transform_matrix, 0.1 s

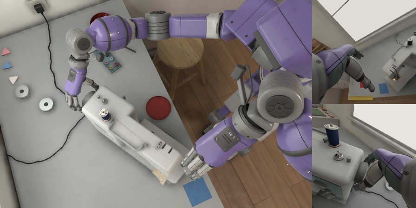R 606 -389 236, -7 30 -95, 96 27 1, 80, tips 15 -1 124, 21 95 125, 4 95 125, -12 95 122. L 467 20 540, 0 0 -100, -100 0 0, 96, tips 15 12 123, 21 -106 124, 4 -106 125, -13 -107 122. Camera 619 39 1144, -20 -27 -94, -79 61 -1
right matrix: -0.257 0.964 -0.074 0.606 0.915 0.267 0.301 -0.389 0.310 0.009 -0.951 0.236; gripper: 0.080; thumb: 0.015 -0.001 0.124; index: 0.021 0.095 0.125; middle: 0.004 0.095 0.125; ring: -0.012 0.095 0.122
left matrix: 0.001 -1.000 0.000 0.467 -1.000 -0.001 0.000 0.020 0.000 0.000 -1.000 0.540; gripper: 0.096; thumb: 0.015 0.012 0.123; index: 0.021 -0.106 0.124; middle: 0.004 -0.106 0.125; ring: -0.013 -0.107 0.122

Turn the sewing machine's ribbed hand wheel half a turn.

right matrix: -0.251 0.963 -0.096 0.605 0.918 0.268 0.294 -0.389 0.309 -0.014 -0.951 0.237; gripper: 0.081; middle: 0.004 0.094 0.125; ring: -0.012 0.094 0.122
left matrix: 0.000 -1.000 0.000 0.467 -1.000 0.000 0.000 0.020 0.000 0.000 -1.000 0.540
